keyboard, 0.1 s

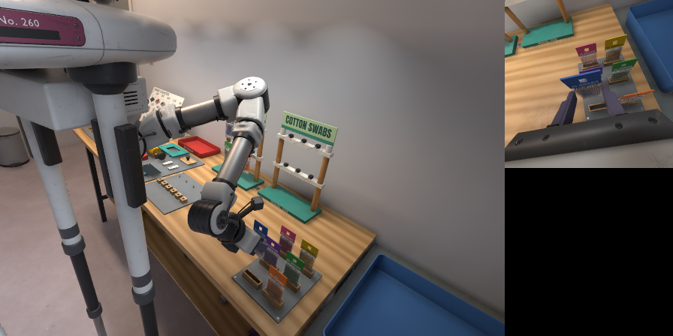R 56 474 503, 50 71 50, 71 -1 -71, 47. Base. Camera 1404, 4 45 89, 100 -10 0

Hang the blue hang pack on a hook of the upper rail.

> d4 r16 w17 x1
